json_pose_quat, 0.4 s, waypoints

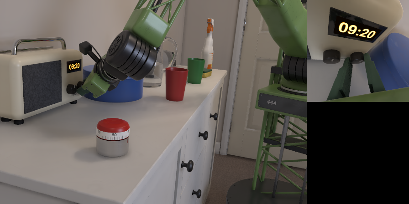R 835 -399 50, -12 -86 -49, -77 -23 60, 27. Camera 1392 286 255, -76 -59 -26, -62 78 6
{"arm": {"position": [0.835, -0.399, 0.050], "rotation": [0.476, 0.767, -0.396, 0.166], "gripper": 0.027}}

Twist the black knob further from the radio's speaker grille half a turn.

{"arm": {"position": [0.838, -0.397, 0.049], "rotation": [0.386, 0.752, -0.469, 0.257], "gripper": 0.018}}
